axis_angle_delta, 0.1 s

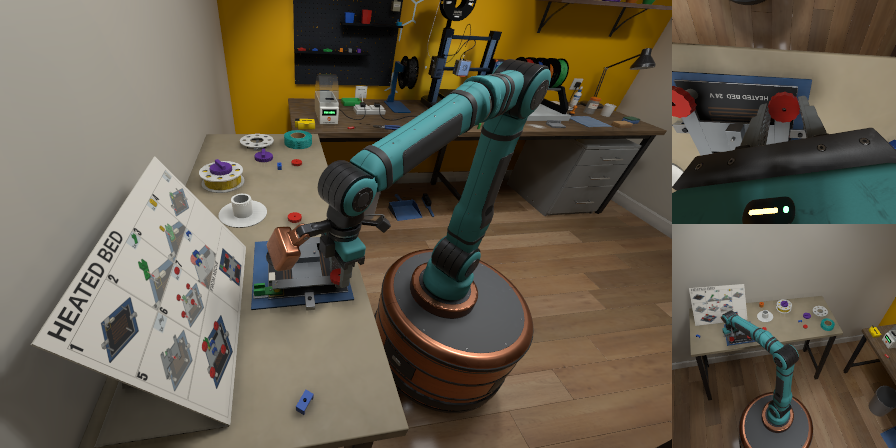R 456 417 47, -1 0 -100, -56 83 0, 40. Camera 424 906 563, 8 -79 -61, -99 -14 6

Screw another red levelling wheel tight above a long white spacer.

position: 0.0 0.0 0.1; rotation: -0.01 0.01 -1.00 7.5; gripper: 3.4
